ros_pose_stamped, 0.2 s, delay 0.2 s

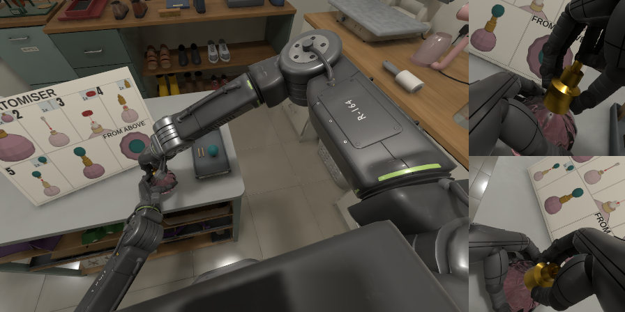R 455 119 87, -1 -1 -100, 53 85 -1, 22, tips 11 22 104, 21 56 105, 5 56 105, -8 34 52, -18 33 47. L 460 116 37, 64 -61 -47, -69 -73 0, 66, tips 12 2 104, 18 -75 106, 3 -80 105, -10 -78 102, -24 -75 92. Base. Camera 122 -19 568, 55 -16 -82, -28 -96 0
right_pose: {position: {x: 0.4547, y: 0.1185, z: 0.0871}, orientation: {x: -0.278, y: -0.961, z: 0.006, w: 0.002}}
right_gripper: {position: 0.0218}
right_thumb: {thumb_x: 0.0109, thumb_y: 0.0217, thumb_z: 0.1040}
right_index: {index_x: 0.0212, index_y: 0.0563, index_z: 0.1053}
right_middle: {middle_x: 0.0054, middle_y: 0.0558, middle_z: 0.1049}
right_ring: {ring_x: -0.0079, ring_y: 0.0341, ring_z: 0.0516}
right_little: {little_x: -0.0176, little_y: 0.0325, little_z: 0.0468}
left_pose: {position: {x: 0.4602, y: 0.1164, z: 0.0365}, orientation: {x: 0.796, y: -0.316, z: 0.480, w: 0.190}}
left_gripper: {position: 0.0664}
left_thumb: {thumb_x: 0.0122, thumb_y: 0.0018, thumb_z: 0.1042}
left_index: {index_x: 0.0176, index_y: -0.0746, index_z: 0.1059}
left_middle: {middle_x: 0.0035, middle_y: -0.0798, middle_z: 0.1055}
left_ring: {ring_x: -0.0105, ring_y: -0.0785, ring_z: 0.1022}
left_little: {little_x: -0.0236, little_y: -0.0747, little_z: 0.0918}
base: {forward: 0.0000, left: 0.0000, turn_left: 0.000}

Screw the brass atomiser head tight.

right_pose: {position: {x: 0.4552, y: 0.1192, z: 0.0884}, orientation: {x: -0.661, y: -0.751, z: 0.002, w: 0.000}}
right_gripper: {position: 0.0071}
right_thumb: {thumb_x: 0.0156, thumb_y: 0.0443, thumb_z: 0.0966}
right_index: {index_x: 0.0184, index_y: 0.0416, index_z: 0.1004}
right_middle: {middle_x: 0.0050, middle_y: 0.0444, middle_z: 0.1006}
right_ring: {ring_x: -0.0084, ring_y: 0.0341, ring_z: 0.0500}
right_little: {little_x: -0.0166, little_y: 0.0336, little_z: 0.0445}
left_pose: {position: {x: 0.4614, y: 0.1173, z: 0.0356}, orientation: {x: 0.835, y: -0.192, z: 0.503, w: 0.116}}
left_gripper: {position: 0.0518}
left_thumb: {thumb_x: 0.0127, thumb_y: -0.0228, thumb_z: 0.1041}
left_index: {index_x: 0.0173, index_y: -0.0620, index_z: 0.1058}
left_middle: {middle_x: 0.0034, middle_y: -0.0724, middle_z: 0.1049}
left_ring: {ring_x: -0.0098, ring_y: -0.0726, ring_z: 0.1030}
left_little: {little_x: -0.0243, little_y: -0.0742, little_z: 0.0924}
base: {forward: 0.0000, left: -0.0001, turn_left: 0.000}
